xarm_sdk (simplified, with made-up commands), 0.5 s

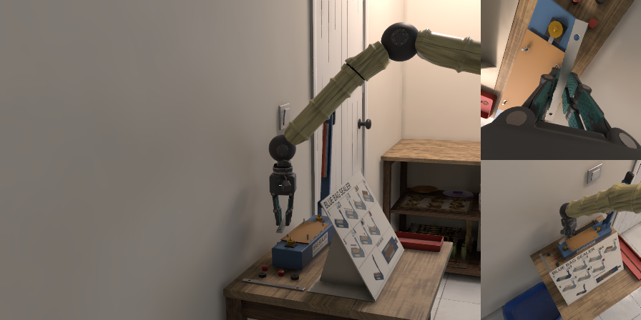R 796 -675 130, 0 0 -100, 87 -48 0, 17. Base. Camera 1432 1053 691, -27 -94 -19, -96 28 -3
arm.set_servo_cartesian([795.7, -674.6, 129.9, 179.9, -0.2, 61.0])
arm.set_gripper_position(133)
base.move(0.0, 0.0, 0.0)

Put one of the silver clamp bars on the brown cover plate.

arm.set_servo_cartesian([757.5, -721.2, 124.6, 180.0, 0.2, 46.8])
arm.set_gripper_position(93)
